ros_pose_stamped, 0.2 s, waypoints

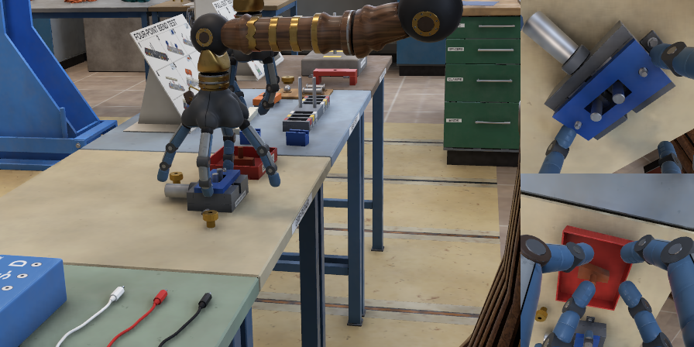R 565 -293 929, 0 0 -100, -83 56 0, 48, tips 0 -34 179, 34 0 179, 0 33 179, -34 0 179. L 566 18 851, 1 1 -100, -2 -100 -1, 121, tips 0 71 179, 116 0 177, 0 -70 179, -115 0 177. Base. Camera 107 1605 1352, 22 -93 -29, -98 -22 -4
right_pose: {position: {x: 0.5654, y: -0.2928, z: 0.9287}, orientation: {x: 0.468, y: -0.884, z: 0.001, w: 0.001}}
right_gripper: {position: 0.0477}
right_thumb: {thumb_x: 0.0000, thumb_y: -0.0339, thumb_z: 0.1791}
right_index: {index_x: 0.0338, index_y: -0.0002, index_z: 0.1792}
right_middle: {middle_x: -0.0002, middle_y: 0.0335, middle_z: 0.1788}
right_ring: {ring_x: -0.0339, ring_y: -0.0003, ring_z: 0.1788}
left_pose: {position: {x: 0.5659, y: 0.0178, z: 0.8510}, orientation: {x: -1.000, y: 0.009, z: -0.004, w: 0.004}}
left_gripper: {position: 0.1215}
left_thumb: {thumb_x: 0.0000, thumb_y: 0.0714, thumb_z: 0.1787}
left_index: {index_x: 0.1159, index_y: 0.0000, index_z: 0.1772}
left_middle: {middle_x: 0.0000, middle_y: -0.0696, middle_z: 0.1787}
left_ring: {ring_x: -0.1152, ring_y: 0.0000, ring_z: 0.1771}
base: {forward: 0.0000, left: 0.0000, turn_left: 0.000}

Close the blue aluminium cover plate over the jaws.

right_pose: {position: {x: 0.5655, y: -0.2928, z: 0.9286}, orientation: {x: 0.468, y: -0.884, z: 0.001, w: 0.001}}
right_gripper: {position: 0.0478}
right_thumb: {thumb_x: 0.0000, thumb_y: -0.0339, thumb_z: 0.1790}
right_index: {index_x: 0.0339, index_y: -0.0003, index_z: 0.1792}
right_middle: {middle_x: -0.0002, middle_y: 0.0339, middle_z: 0.1794}
right_ring: {ring_x: -0.0340, ring_y: -0.0003, ring_z: 0.1788}
left_pose: {position: {x: 0.5662, y: 0.0179, z: 0.8502}, orientation: {x: -1.000, y: 0.013, z: -0.004, w: 0.004}}
left_gripper: {position: 0.1069}
left_thumb: {thumb_x: 0.0000, thumb_y: 0.0584, thumb_z: 0.1767}
left_index: {index_x: 0.1158, index_y: 0.0000, index_z: 0.1773}
left_middle: {middle_x: 0.0000, middle_y: -0.0507, middle_z: 0.1767}
left_ring: {ring_x: -0.1155, ring_y: 0.0000, ring_z: 0.1775}
